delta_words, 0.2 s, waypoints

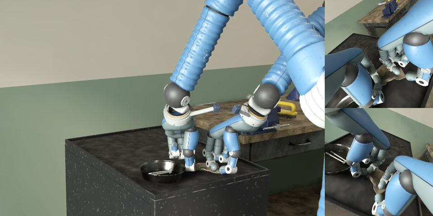R 202 614 1728, -13 98 -16, -53 7 84, 6, tips 29 52 176, 32 98 178, 11 70 120, -18 64 106. L 105 609 1732, 12 99 -8, 2 -8 -100, 0, tips 29 -63 177, 33 -85 179, 11 -70 109, -19 -66 97. Camera 618, 0 22 97, 100 -2 0

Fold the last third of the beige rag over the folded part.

R left 2 down 1 away 3 tipaway 2 tipleft 1 close 1t500499500i500500500m499500499r500500500 L left 1 away 2 tipaway 0t500497499i500503498m499500500r500500500
